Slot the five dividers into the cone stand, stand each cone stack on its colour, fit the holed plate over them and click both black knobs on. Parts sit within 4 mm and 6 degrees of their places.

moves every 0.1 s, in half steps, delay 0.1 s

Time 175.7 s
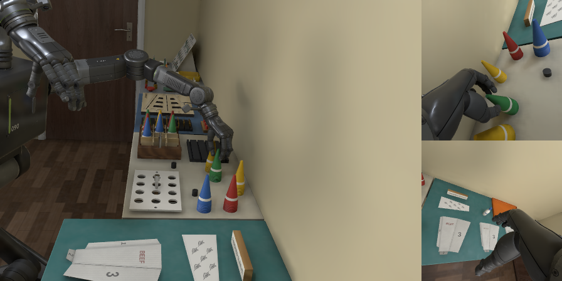C522 R429561439500600500595500468096t515488623i521606624m504606625r487607622l472604602e361562404 L522644572504600497424505565024t515473624i523434625m506434626r490460566l478461559e436581627

Lt500496500i500504500m500506500
Lt500496500i500504500m500506500
Lt500496500i500504500m500506500
Lt500501500i500505500m500501499
Lt500498500i500501500m500502499
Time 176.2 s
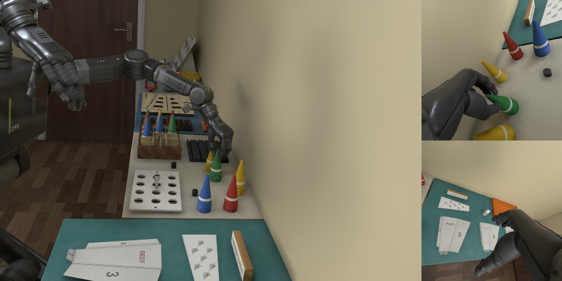C522 R429561439500600500595500468096t515488623i521606624m504606625r487607622l472604602e361562404 L522644572504600497424505565014t515469625i523439625m506441626r490460566l478461559e436581627

Lt500493498i500501499m500504498
Lt501488496i499502498m500505498r500500497l501500497
Lt501490497
Li499504499r500500497
Lt500492498r500500497l501499498
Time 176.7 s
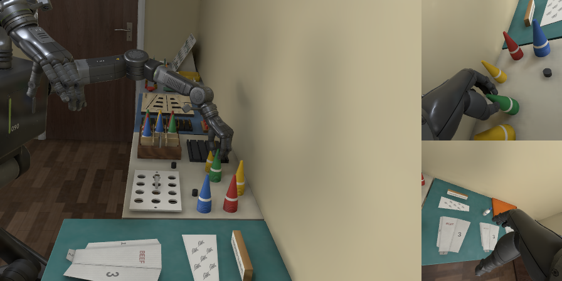C522 R429561439500600500595500468096t515488623i521606624m504606625r487607622l472604602e361562404 L522644572504600497424505565012t516467624i523439625m506441625r490460563l479461557e436581627

Lm500505498l501499498
Lt500491498r500500497l500500498
Lr500500497l500500498
L498486500l500500498
L498462500r500499498l500499498
L500432500
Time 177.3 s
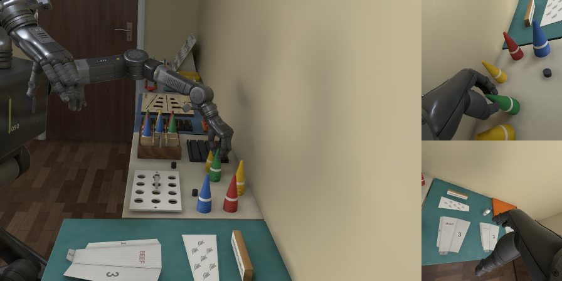C522 R429561439500600500595500468096t515488623i521606624m504606625r487607622l472604602e361562404 L522641572504600497424505565012t516467624i523440625m506441626r490460558l479460553e436580628

L498404502
L494392506r499499499l500499499e488452501
L487388511e484452505
L470406528e472456524
L446438550r500499499
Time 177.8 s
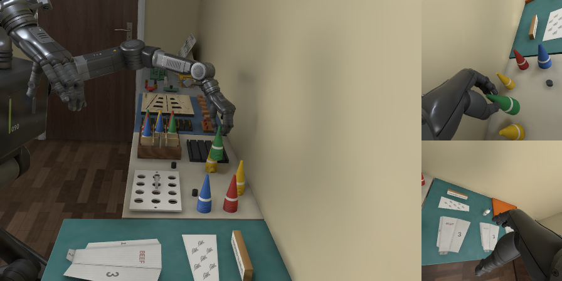C522 R429561439500600500595500468096t515488623i521606624m504606625r487607622l472604602e362562404 L521619573504600497424505565012t516467624i523440625m506441626r490459557l478458551e434572628

L429470571
L418496580
L418510582t500489497i500505499m500506498r500499499
L416514582e422526581
L416512580i499506498e418532574
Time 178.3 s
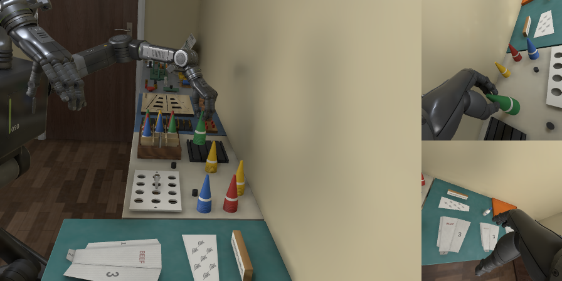C522 R429561439500600500595500468096t515488623i521606624m504606625r487607622l472604602e362562404 L501616593504600497424505564011t515467624i524440626m507441626r490457556l478458551e415572651

L416512580m499507497e415538568
L416512580e415546560
L416512580
L416512580
L418512580
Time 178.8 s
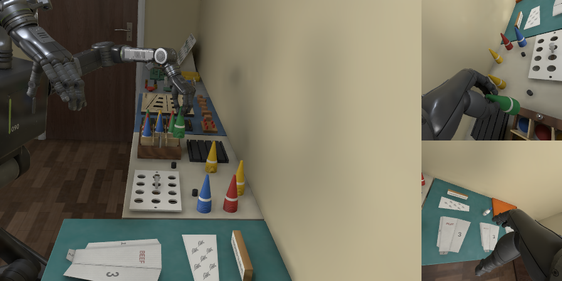C522 R429561439500600500595500468096t515488623i521606624m504606625r487607622l472604602e362562404 L480619613504600497424506565011t515467624i524440625m506442626r490457556l478458551e393584665

L420512578
L422514577
L437518562
L461526539
L483524517
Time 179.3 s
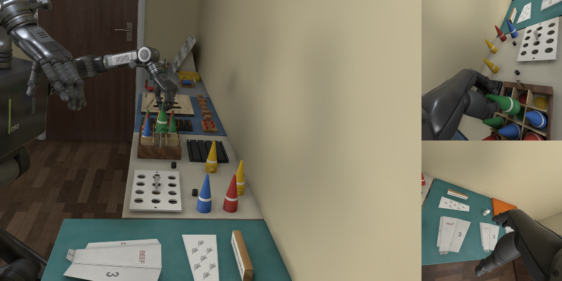C522 R429561440500600500595500468096t515488623i521606624m504606625r487607622l472604602e362562404 L464624629504600496424506565011t515467624i524440625m506442626r490457556l478458551e375599670

L496514504t500492497i500503499m500504498
hold
hold
Lt500492498
hold
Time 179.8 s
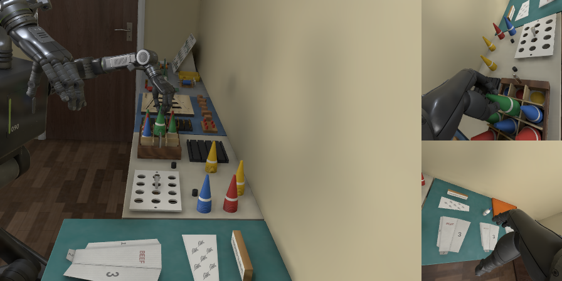C522 R429561439500600500595500468096t515488623i521606624m504606625r487607622l472604602e362562404 L463626629504600497424505565011t515467624i524440625m506442626r490457556l478458551e374600670

hold
L500498498
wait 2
L504500496
L508500497
L506502496
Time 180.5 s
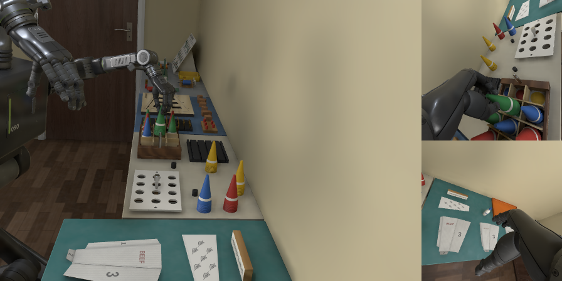C522 R429561439500600500595500468096t515488623i521606624m504606625r487607622l472604602e362562404 L464626629504600497424505565011t515468624i524440625m506442626r490457556l478458551e374600670

L502506498
L500508498
L500508500
L500510500
L498510498
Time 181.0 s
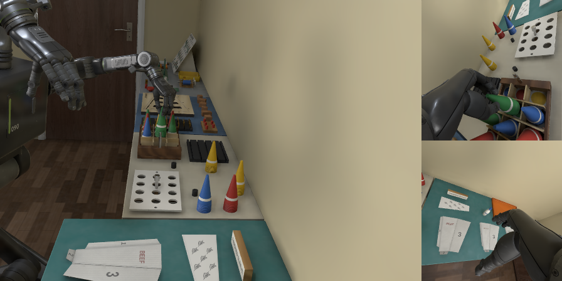C522 R429561439500600500595500468096t515488623i521606624m504606625r487607622l472604602e362562404 L464628629504600497424505565011t515468624i524440625m506442625r490457556l478458551e374600670

L498510498t501490498i499504499
Lt501489497i499505499
Lt501488496i498505498m500505498
Li498506498
hold
L502502502
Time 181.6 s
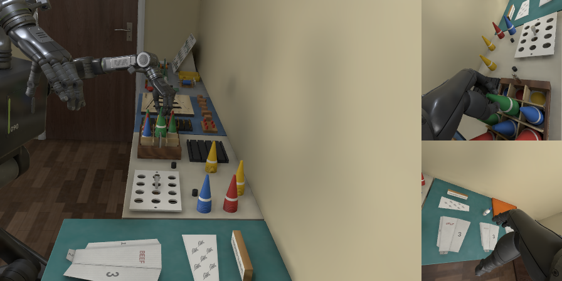C522 R428561439500600500595500468096t515488623i521606624m504606625r487607622l472604602e362562404 L464628629504600497424506565011t516467624i523440625m506442625r490457556l478458551e374600670

L502492502
L502488500
Lt500490498i499505499m500504499
Lt500492498m500503499
L498496500
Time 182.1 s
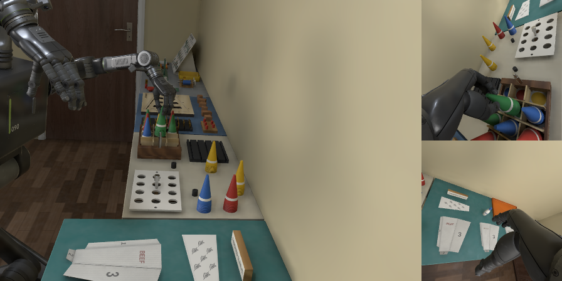C522 R429561439500600500595500468096t515488623i521606624m504606625r487607622l472604602e362562404 L464627629504600497424505565011t516467624i523439626m506442626r490457556l478458551e375599670

hold
hold
L500494498
L498490498
L498494498
L498502498
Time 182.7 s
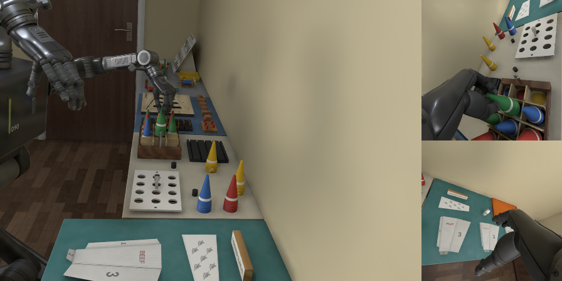C522 R429561439500600500595500468096t515488623i521606624m504606625r487607622l472604602e362562404 L464626629504600497424505565011t515467624i523440626m506442626r490457556l478458551e374599670

L500508498
L500510498
L500512500
L500512500
Le500510498
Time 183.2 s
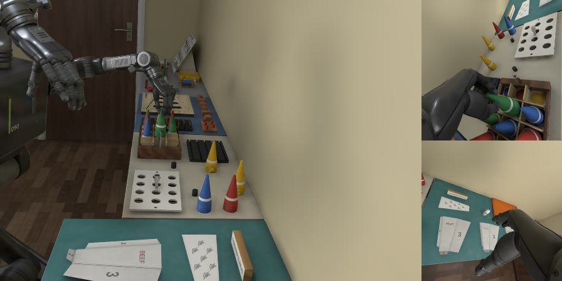C522 R429561439500600500595500468096t515488623i521606624m504606625r487607622l472604602e362562404 L464628629504600497424505565011t515467624i523440626m506442626r490457556l478458551e374600670

hold
hold
hold
Lt499493498r500500501
L498500500500500498500
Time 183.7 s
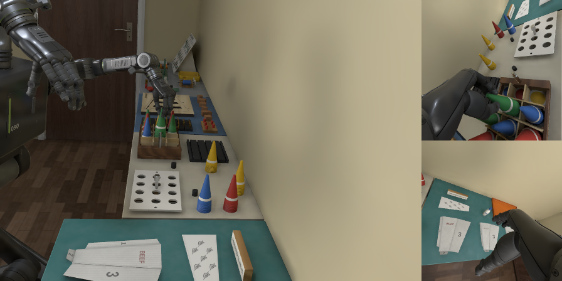C522 R429561439500600500595500468096t515488623i521606624m504606625r487607622l472604602e362562404 L464629629504600497424505565011t515467624i523440626m506442626r490457556l478458551e374601670

L494510500498500494500
L488520501497500490500
L490532501
L494538500
L500538498
